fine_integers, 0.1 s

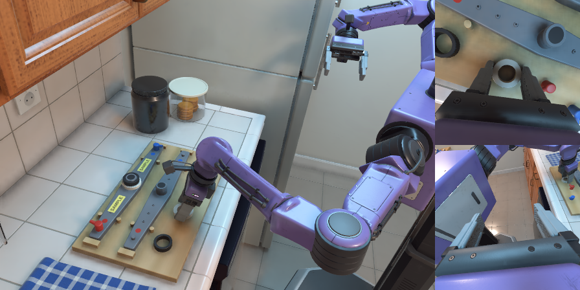R 306 -26 312, -40 80 -44, 90 44 -1, 94. L 473 510 36, 29 19 -94, 54 -84 0, 52. Camera 46 1003 742, 45 -66 -60, -79 -60 8
30644,-2606,31170,-11124,-17774,-6842,9400,47342,50976,3584,-28717,-8512,-5202,5198

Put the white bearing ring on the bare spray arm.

30642,-2606,31174,-11135,-17769,-6850,9400,47452,50987,4767,-28712,-8516,-5208,4799
